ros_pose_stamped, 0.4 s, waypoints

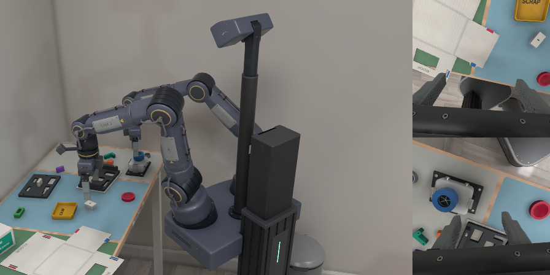R 519 102 135, -1 0 -100, -89 45 1, 63. L 264 435 214, 0 0 -100, 75 -66 0, 110. Base. Camera -995 1023 1089, 67 -59 -45, -65 -76 3
right_pose: {position: {x: 0.5189, y: 0.1017, z: 0.1346}, orientation: {x: 0.523, y: -0.852, z: -0.003, w: 0.002}}
right_gripper: {position: 0.0634}
left_pose: {position: {x: 0.2641, y: 0.4350, z: 0.2136}, orientation: {x: 0.911, y: 0.411, z: -0.002, w: 0.000}}
left_gripper: {position: 0.1100}
base: {forward: 0.0000, left: 0.0000, turn_left: 0.000}

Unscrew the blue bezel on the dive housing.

right_pose: {position: {x: 0.5695, y: 0.0525, z: 0.1055}, orientation: {x: 0.333, y: -0.943, z: 0.000, w: 0.001}}
left_pose: {position: {x: 0.2640, y: 0.4352, z: 0.2137}, orientation: {x: 0.911, y: 0.411, z: -0.002, w: 0.000}}
